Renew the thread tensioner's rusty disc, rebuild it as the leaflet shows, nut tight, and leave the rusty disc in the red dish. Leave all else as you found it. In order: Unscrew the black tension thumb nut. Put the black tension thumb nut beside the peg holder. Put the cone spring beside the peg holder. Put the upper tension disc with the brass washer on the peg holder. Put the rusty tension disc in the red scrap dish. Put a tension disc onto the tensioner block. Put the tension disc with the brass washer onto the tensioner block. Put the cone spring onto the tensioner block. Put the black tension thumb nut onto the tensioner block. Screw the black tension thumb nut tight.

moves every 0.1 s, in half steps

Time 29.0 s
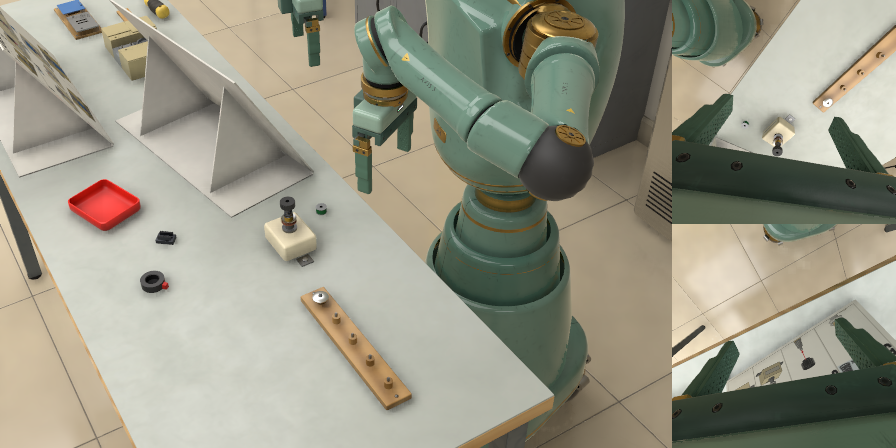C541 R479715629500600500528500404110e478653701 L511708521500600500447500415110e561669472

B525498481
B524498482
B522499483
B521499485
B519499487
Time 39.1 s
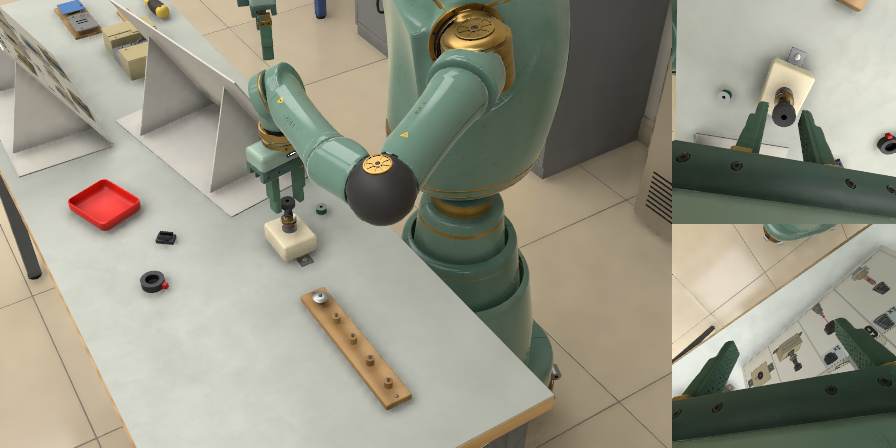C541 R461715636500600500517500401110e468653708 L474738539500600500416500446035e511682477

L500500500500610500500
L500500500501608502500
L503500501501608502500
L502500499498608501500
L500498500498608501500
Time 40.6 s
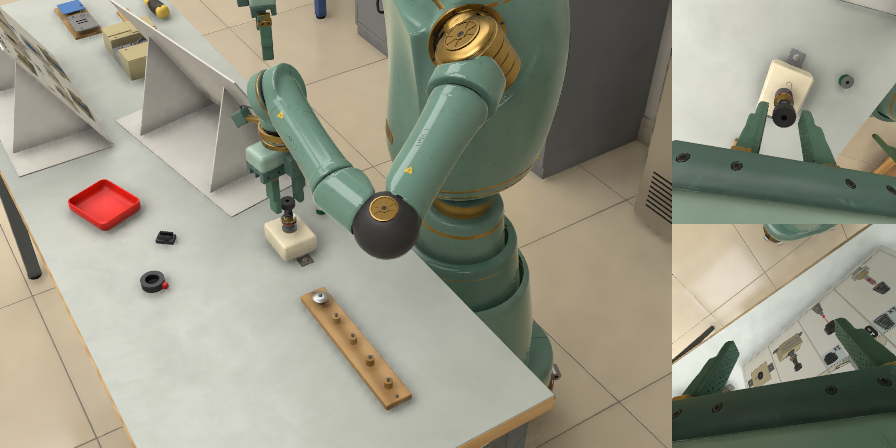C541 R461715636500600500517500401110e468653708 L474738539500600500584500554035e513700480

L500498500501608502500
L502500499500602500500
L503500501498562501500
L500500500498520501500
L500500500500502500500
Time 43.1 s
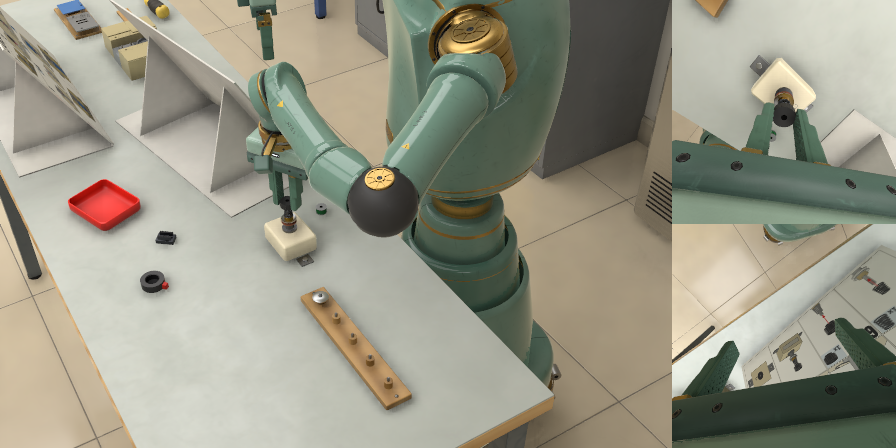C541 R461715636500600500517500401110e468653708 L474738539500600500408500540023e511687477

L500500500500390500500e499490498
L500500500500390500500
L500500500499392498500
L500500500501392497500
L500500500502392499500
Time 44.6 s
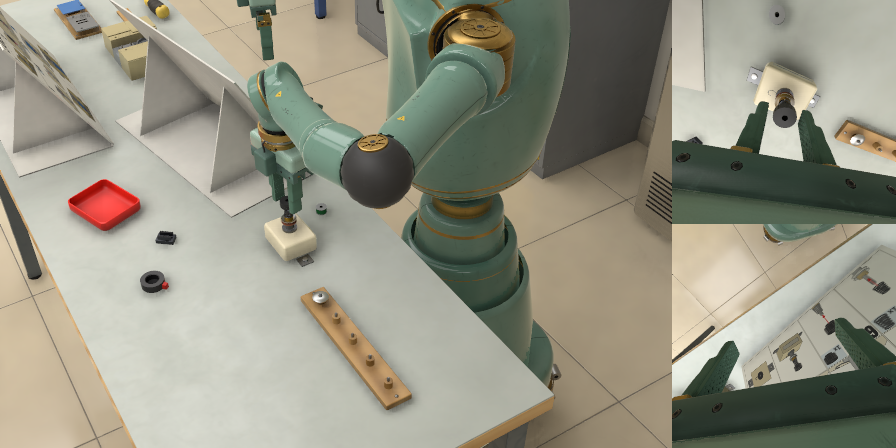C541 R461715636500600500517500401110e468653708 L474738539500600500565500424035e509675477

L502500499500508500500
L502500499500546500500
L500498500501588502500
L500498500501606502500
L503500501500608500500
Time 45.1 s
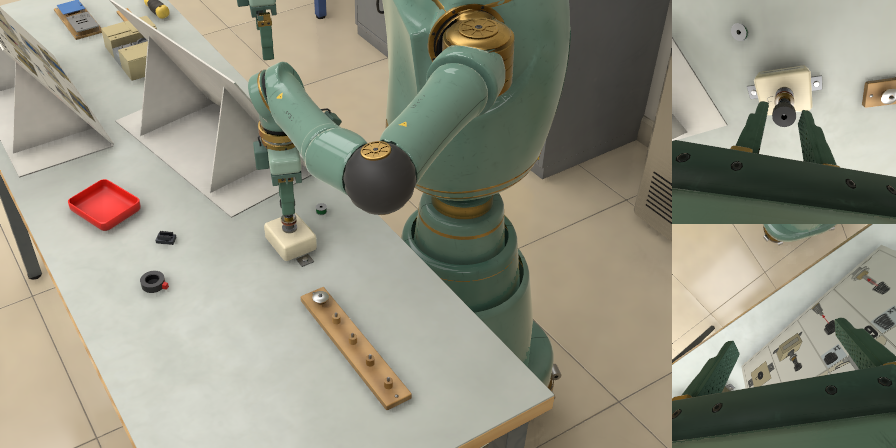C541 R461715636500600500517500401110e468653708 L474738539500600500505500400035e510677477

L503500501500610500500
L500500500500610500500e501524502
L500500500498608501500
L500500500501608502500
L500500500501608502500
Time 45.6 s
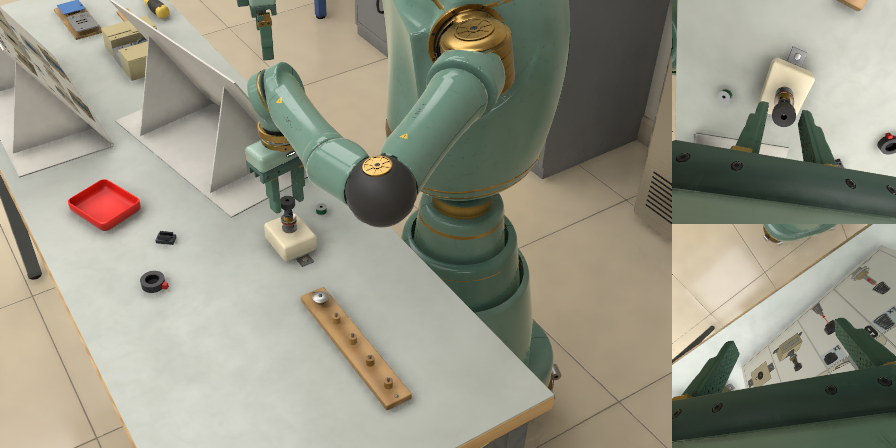C541 R461715636500600500517500401110e468653708 L474738539500600500416500446035e511682477

L502500499498608501500
L503500501500610500500
L501498502501610502500
L500498500501608502500
L502500499500608500500
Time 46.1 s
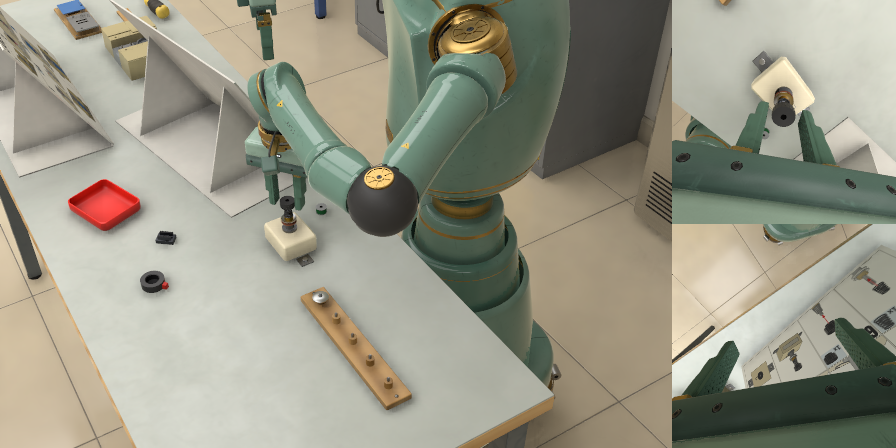C541 R461715636500600500517500401110e468653708 L474738539500600500411500546035e511687477

L502500499498608501500
L500500500501608502500
L500500500501608502500e506528505
L502500499501608502500
L502500499500608500500
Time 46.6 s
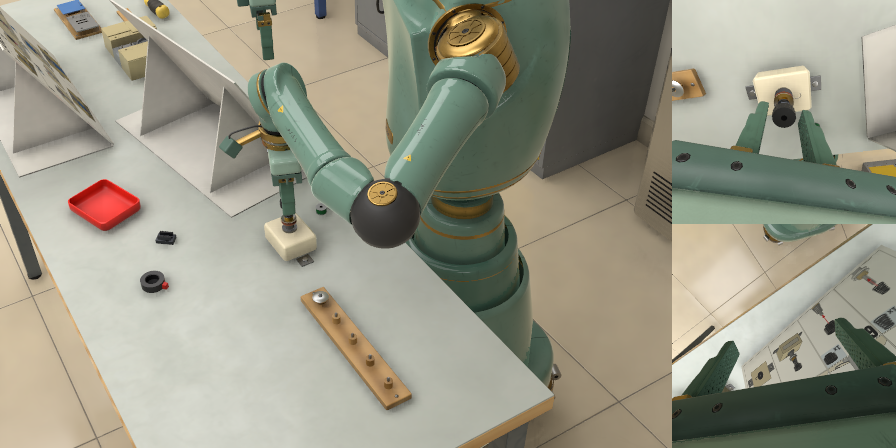C541 R461715636500600500517500401110e468653708 L474738539500600500495500600035e512693478

L500500500500608500500
L500500500501610502500
L500498500501608502500
L502498499499608503500e501528510
L503500501498608501500
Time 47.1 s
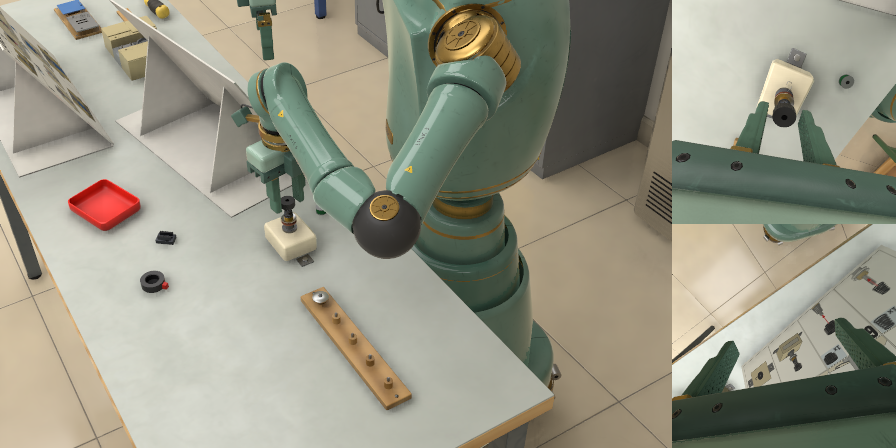C541 R461715636500600500517500401110e468653708 L474738539500600500584500554035e513699480

L501500502500610500500
L500500500500600500500
L502500499500562500500
hold
L500500500500502500500
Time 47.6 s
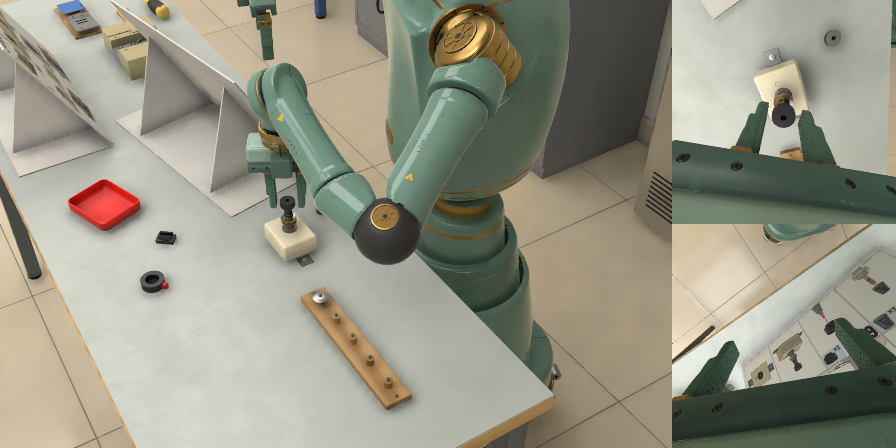C541 R461715636500600500517500401110e468653708 L474738539500600500600500497035e513704482

hold
L500498500500500500465
hold
hold
hold
L500500500500492500500
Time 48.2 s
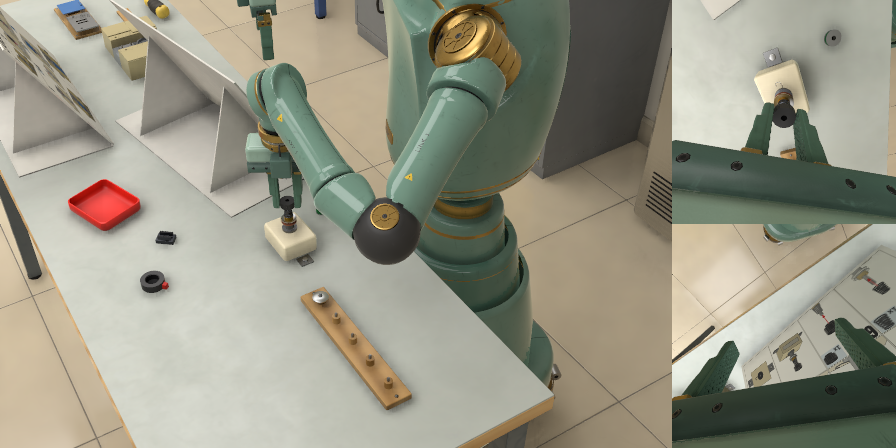C541 R461715636500600500517500401110e468653708 L474738539501600500600499497024e513704482

L500500500500452500500
L500500500500412500500e500482492
L500500500500394500500
L500500500500392500500
L500500500499392498500
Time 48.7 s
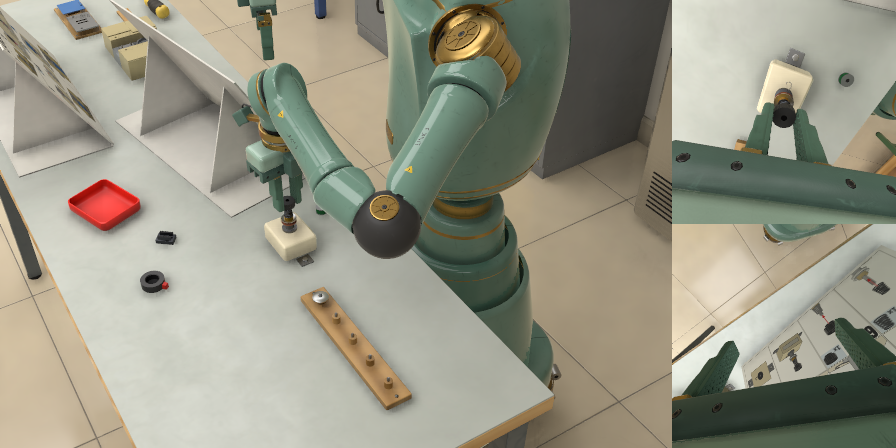C541 R461715636500600500517500401110e468653708 L474738539500600500574500568024e512699480

L500500500499392498500e496480495
L500500500500392500500
L500500500500392500500
L500500500499392498500
L500500500499392498500
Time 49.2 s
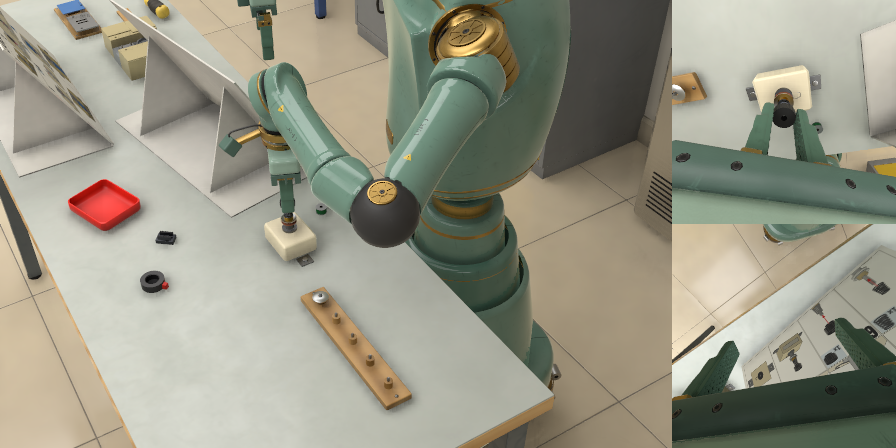C541 R461715636500600500517500401110e468653708 L474738539500600500478500598024e512692478

L500500500500392500500
L500500500500392500500
L500500500499390498500
L501500502499390498500
L501500502500392500500e497488499
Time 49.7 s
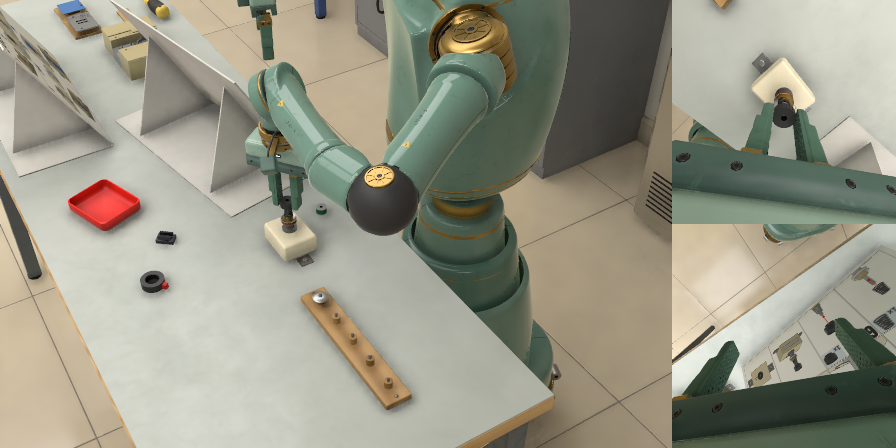C541 R461715636500600500517500401110e468653708 L474738539500600500405500530024e511686477

L501500502500392500500
L501500502500392500500
L501500502502392499500
L501500502502392499500
L500500500501392497500
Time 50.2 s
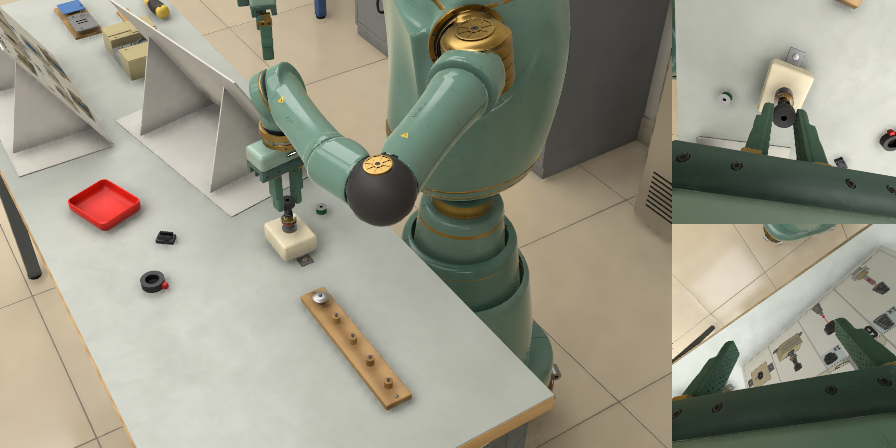C541 R461715636500600500517500401110e468654708 L474738539500600500426499433024e511681477

L500500500501392497500
L500500500500390500500
L500500500500390500500
L500500500500392500500
L500500500500392500500
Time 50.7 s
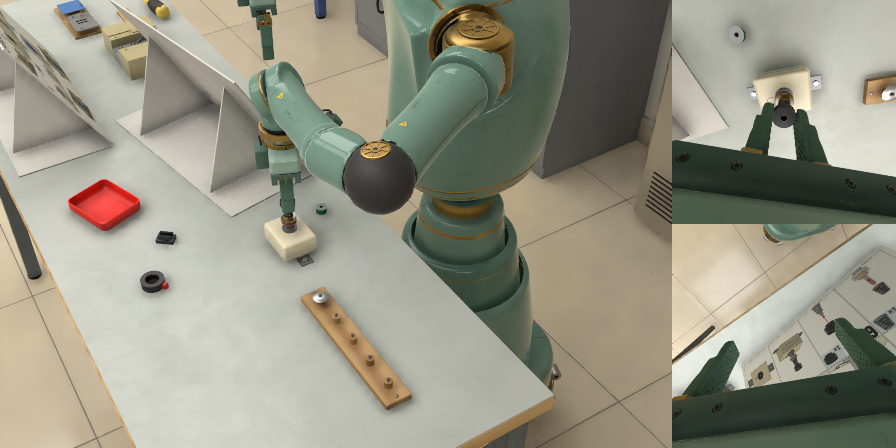C541 R461715636500600500517500401110e468654708 L474738539500600500522500402024e510677477

L500500500500400500514
L500500500500438500511
L501500502502478499500
hold
L500500500500508500500
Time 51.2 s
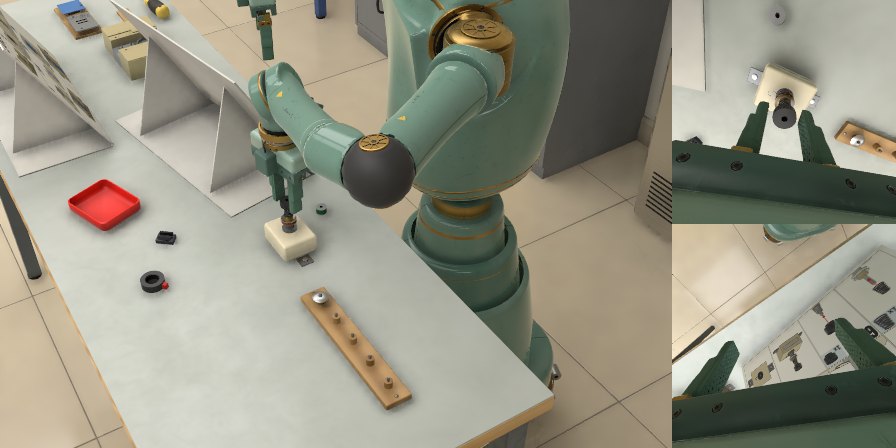C541 R461715636500600500517500401110e468654708 L474738539500600500565500424035e510674477

L500500500498548501500
L500498500500588500500
L502498499500606500500
L502500499500610500500e504524499
L501500502500610500500
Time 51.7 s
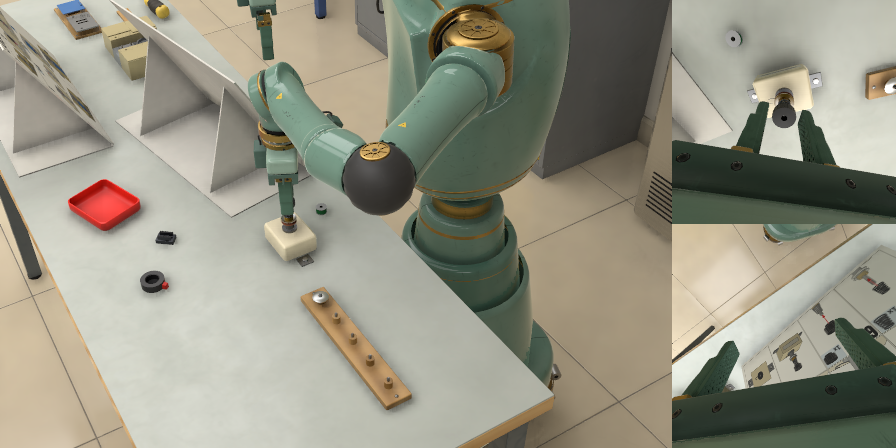C541 R461715636500600500517500401110e468653708 L474738539500600500504500400035e510678477

L500500500501608502500
L502500499501608502500
L502498499500608500500
L500498500498608501500
L500500500499610503500
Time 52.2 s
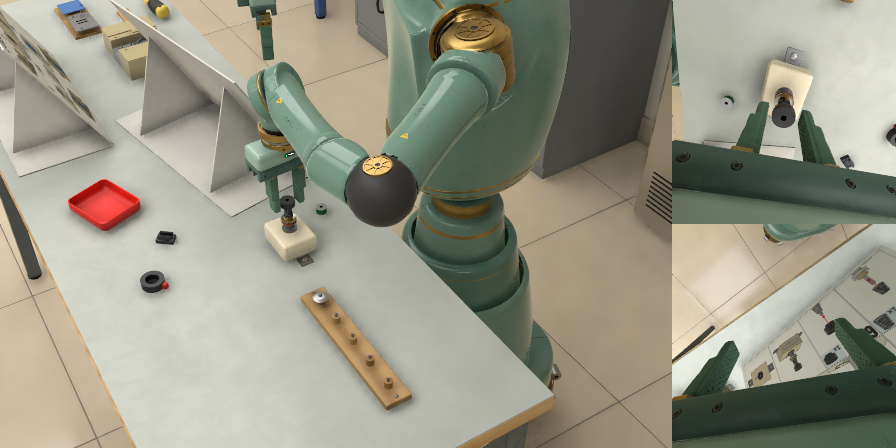C541 R461715636500600500517500401110e468653708 L474738539500600500411500455035e511683477

L501500502501610502500
L502500499500608500500
L502500499500608500500
L500500500500608500500
L500500500501608502500
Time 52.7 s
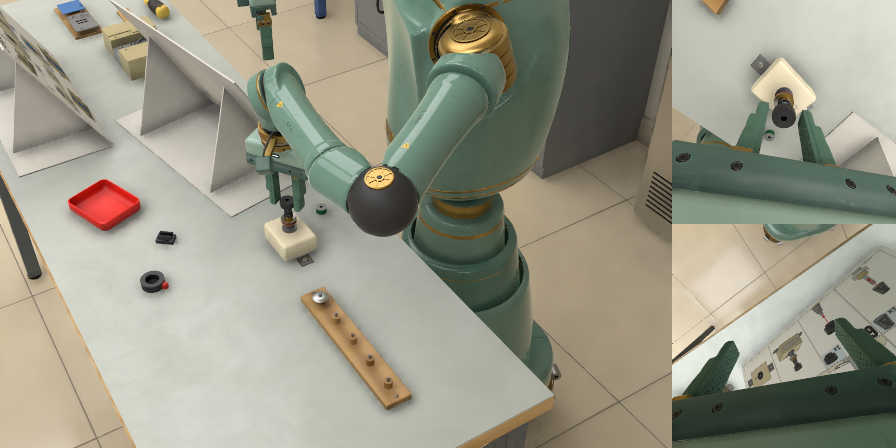C541 R461715636500600500517500401110e468653708 L474738539501600500417501555035e511688478

L500500500501608502500e503526503
L502498499501608502500
L503498501500608500500
L501500502498610501500
L500500500501608502500
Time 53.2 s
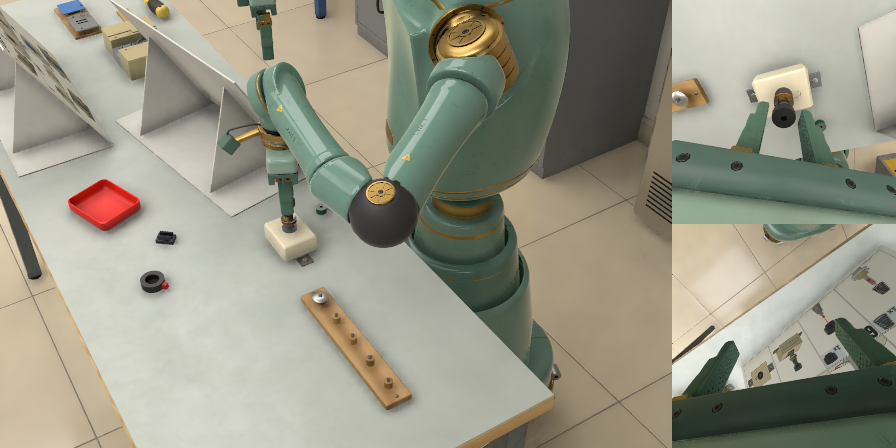C541 R461715636500600500517500401110e468654708 L474738539501600500506500600035e511693479

L502500499501608502500
L502500499501608502500e505528509
L500500500500608500500
L500500500500608500500
L500500500501608502500
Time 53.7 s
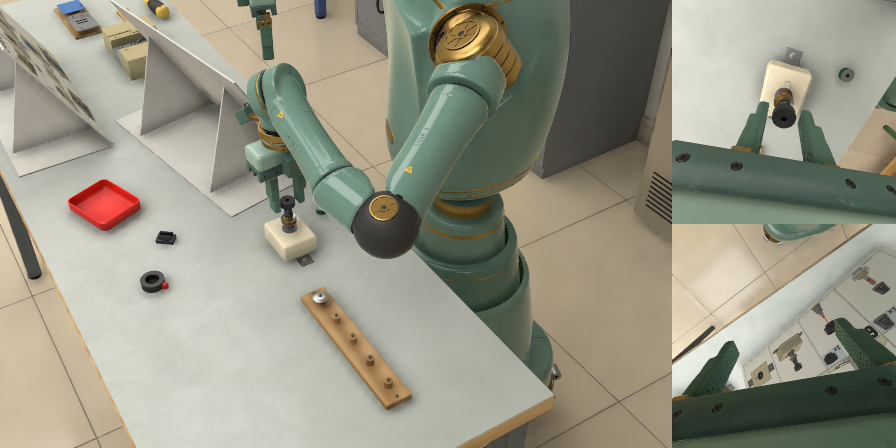C541 R461715636500600500516500401110e468653708 L474738539500600500589500545035e512700481

L502500499501602502500e504530511
L502500499498562501500
L501500502500520500500
hold
hold
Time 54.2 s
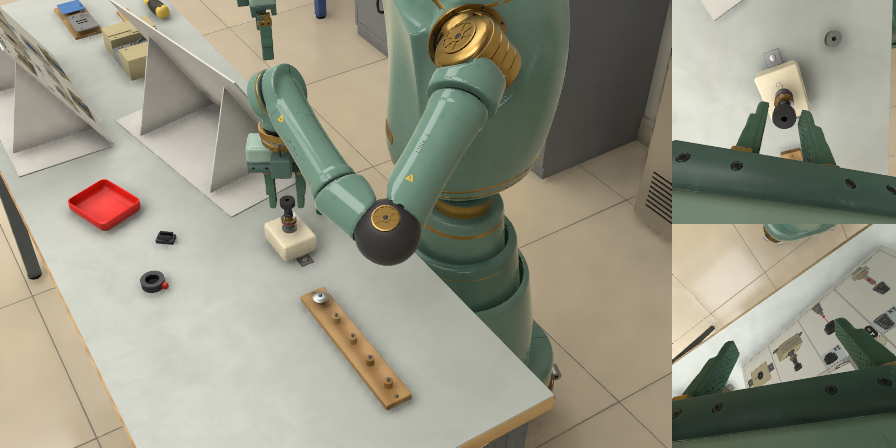C541 R461715636500600500517500401110e468653708 L474738539500600500600500497035e513704482

L502498499498498501465
hold
L500498500500500500500
hold
L500498500500492500500
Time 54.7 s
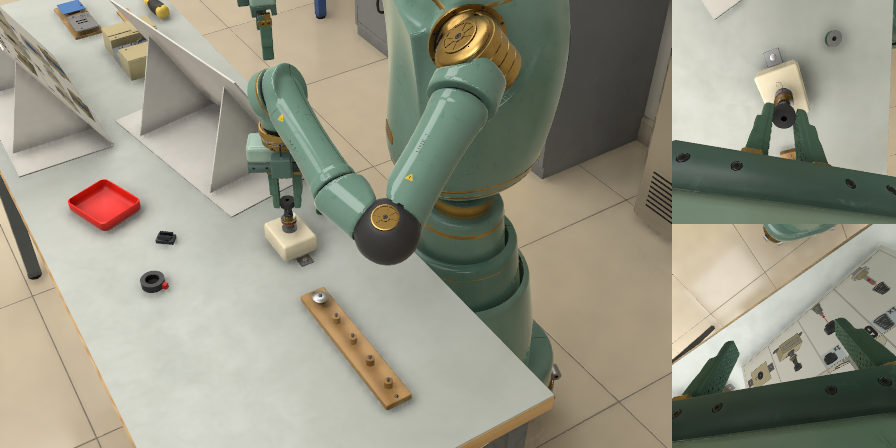C541 R461715636500600500517500401110e468653708 L474738539500600500600500498023e513704482

L500498500500454500500
L500498500500412500500
L500500500499394498500
L502500499499392498500e498476492
L502500499500392500500
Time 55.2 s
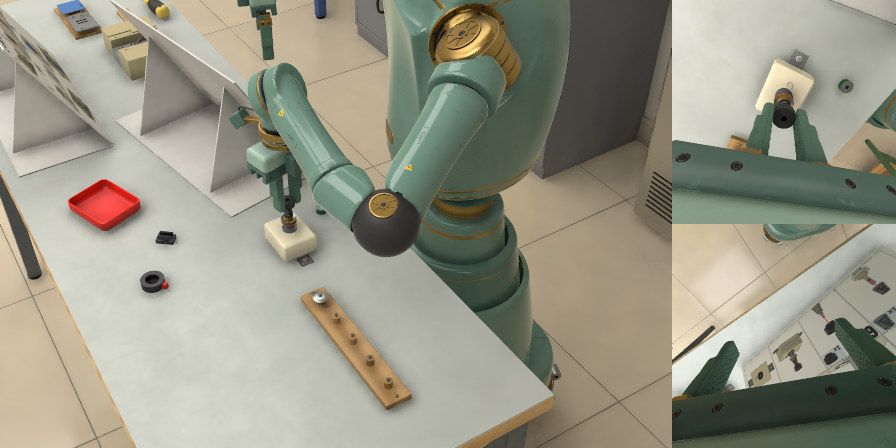C541 R461715636500600500517500401110e468653708 L474738539500600500566500575023e512698480

L502500499500392500500
L500500500499392498500
L500500500501392497500
L500500500500392500500
L500500500500390500500
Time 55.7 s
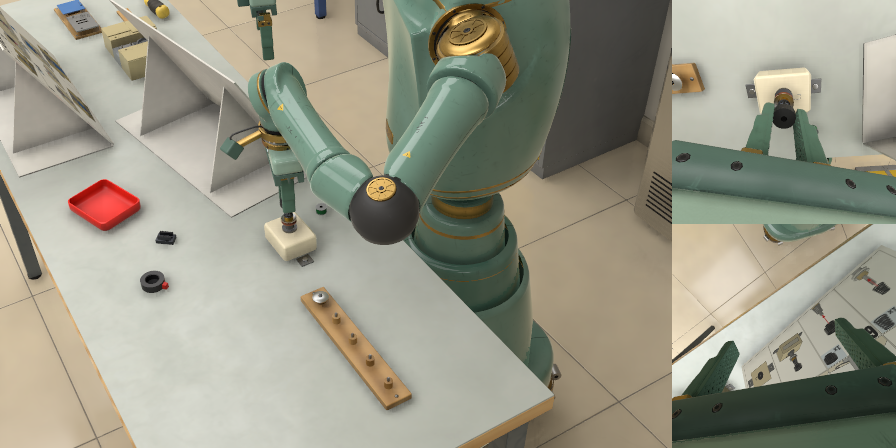C541 R461715636500600500517500401110e468653708 L474738539500600500468500595023e512691478

L501500502500390500500e497486497
L501500502499392498500
L501500502501392497500
L501500502502392499500
L501500502500392500500
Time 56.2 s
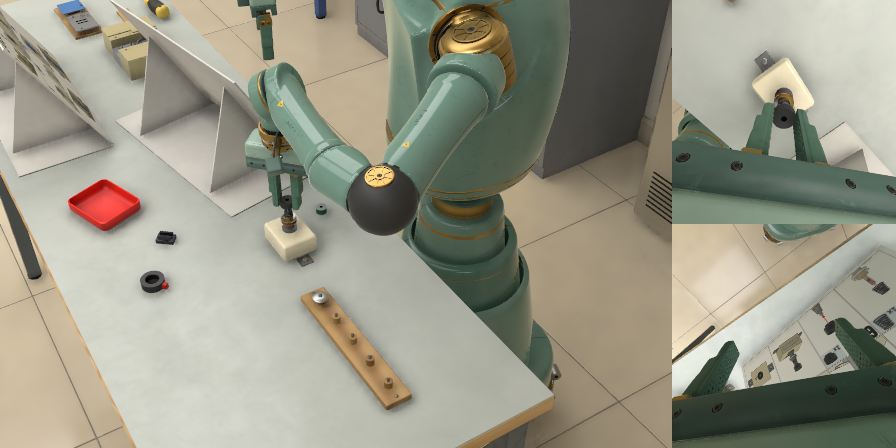C541 R461715636500600500517500401110e468654708 L474738539500600500402500520023e511686477

L501500502500392500500
L501500502500390500500
L501500502501390497500
L501500502502392499500
L501500502500392500500
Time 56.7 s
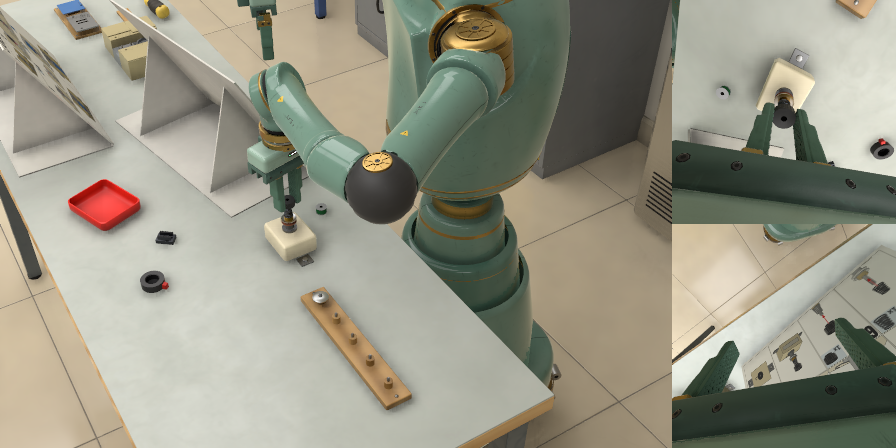C541 R461715636500600500517500401110e468654708 L474738539500600500434500425023e511681477

L501500502499392498500
L500500500501392497500
L500500500502392499500
L500500500500392500500e500492500
L500500500500390500500
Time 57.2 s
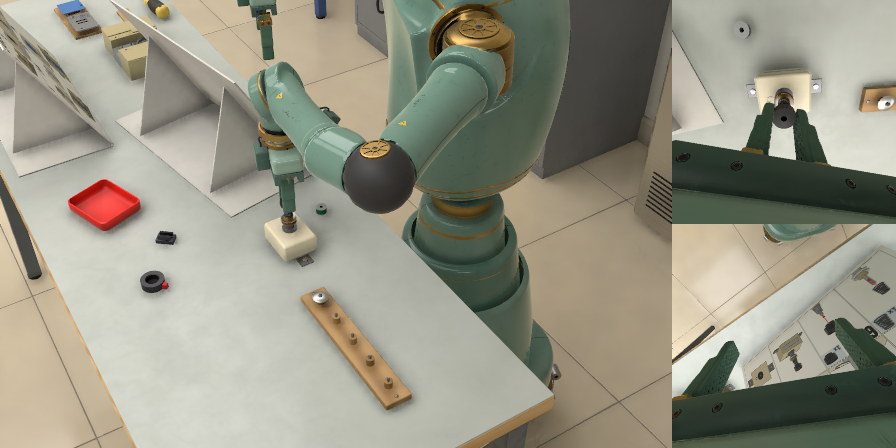C541 R461715636500600500517500401110e468653708 L474738539500600500521500402023e510677477

L500500500500398500515
L500500500500438500512
hold
L501498502500498500500
L501498502500508500500
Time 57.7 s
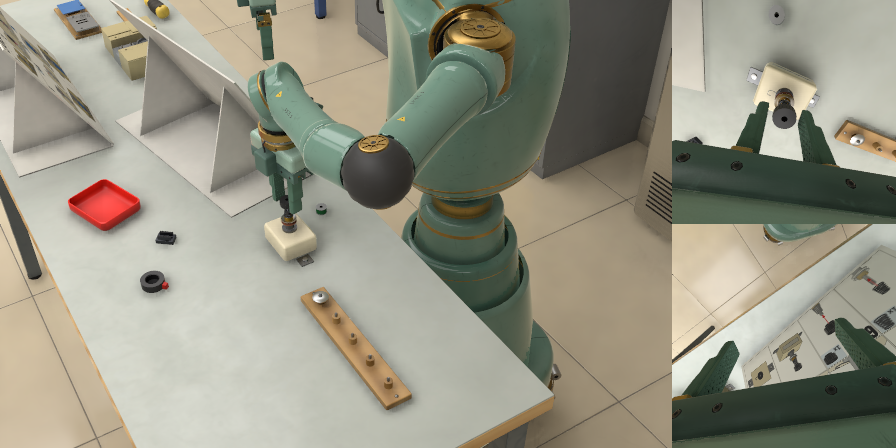C541 R461715636500600500517500401110e468653708 L474738539500600500565500424035e510675477

L500500500500546500500
L502500499500588500500
L502500499501606502500
L500498500501608502500
L500500500500610500500
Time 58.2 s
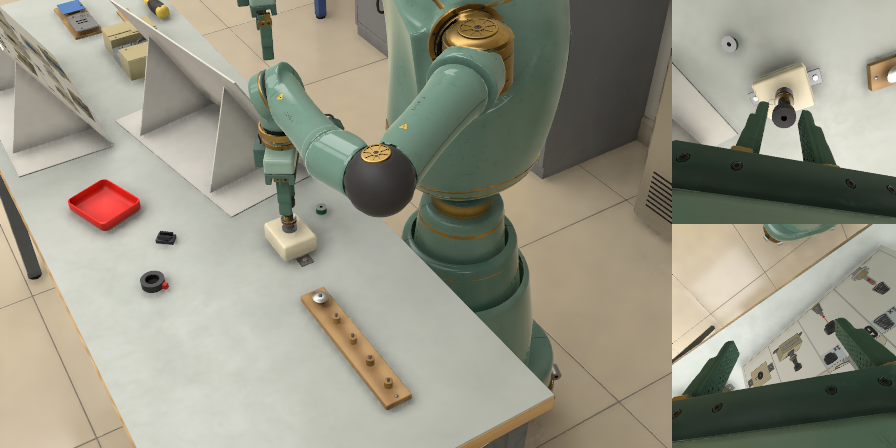C541 R461715636500600500517500401110e468653708 L474738539500600500483500401035e510678477

L501500502500610500500
L502500499500608500500
L502500499501608502500
L500498500501608502500
L500498500499608503500
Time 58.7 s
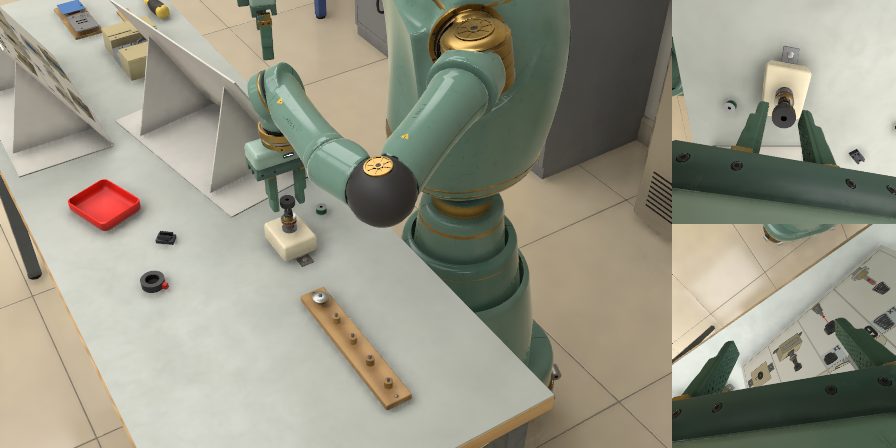C541 R461715636500600500517500401110e468653708 L474738539500600500406500465035e511683477

L500500500498608501500
L503500501500610500500
L503500501501608502500
L502500499501608502500e503526503
L500500500500608500500
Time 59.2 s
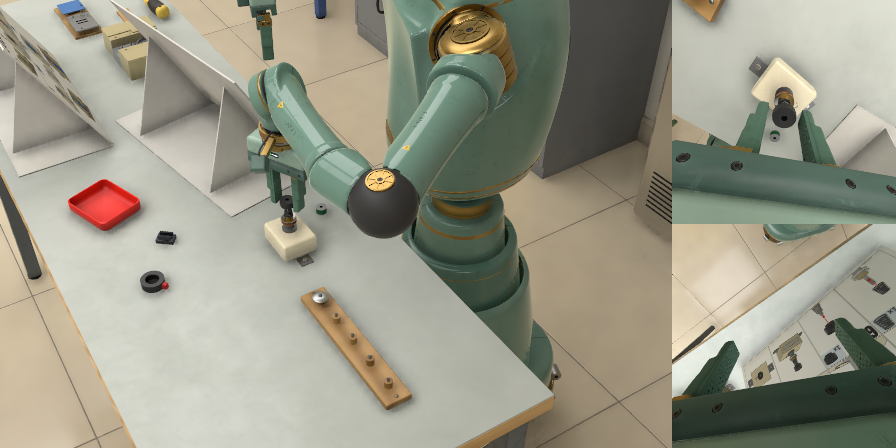C541 R461715636500600500517500401110e468654708 L474738539500600500423500564035e511688477

L500500500500608500500
L500498500501608502500
L500498500501608502500
L502500499499608503500
L502500499501608502500
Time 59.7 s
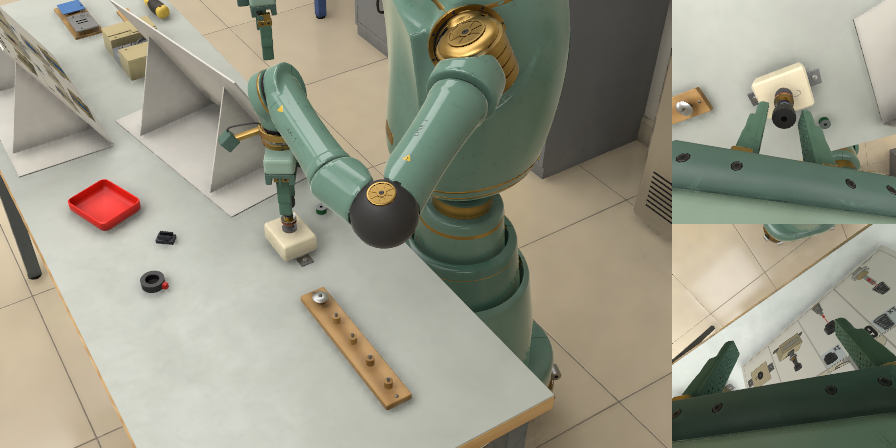C541 R461715636500600500517500401110e468654708 L474738539500600500516500599035e512693478

L500500500500608500500e502528508
L500500500500608500500
L500500500501608502500
L503500501501610502500
L503500501500608500500
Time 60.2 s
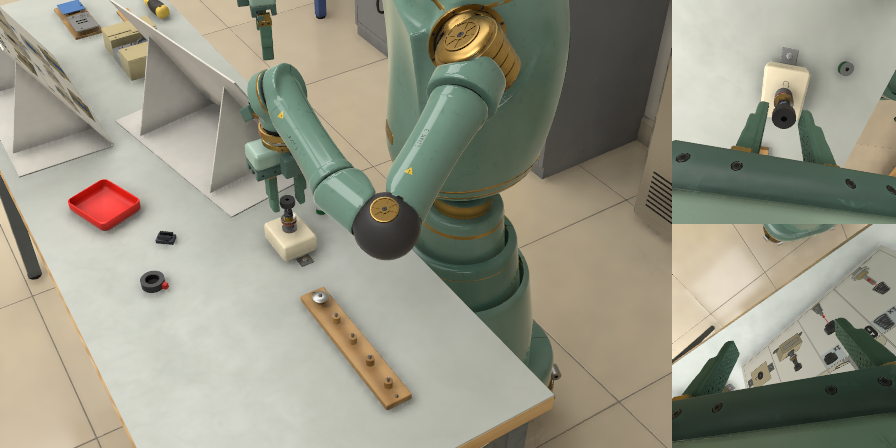C541 R461715636500600500517500401110e468654708 L474738539500600500594500535035e513700480

L500500500498600501500
L500498500500562500500e502520508
L502498499500522500500
L502500499
hold
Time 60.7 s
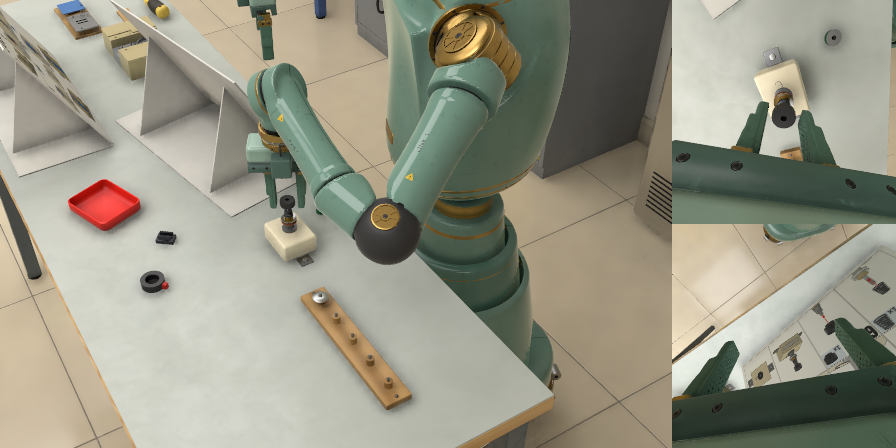C541 R461715636500600500517500401110e468653708 L474738539500600500600500497035e513704482

L500500500500498500465
hold
hold
hold
L500498500500492500500
L500498500500454500500
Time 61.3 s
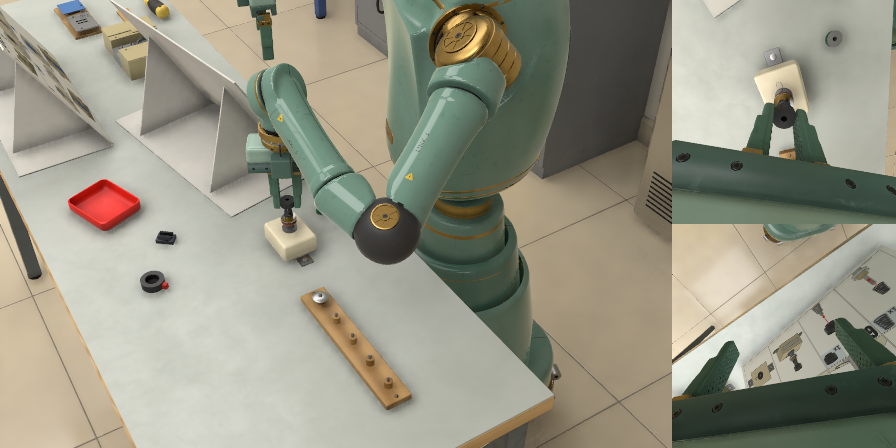C541 R461715636500600500517500401110e468653708 L474738539501600500600499500023e513704482

L500498500500412500500
L500498500500394500500
L500498500500392500500
L500498500500392500500
L500498500499392498500e496480495
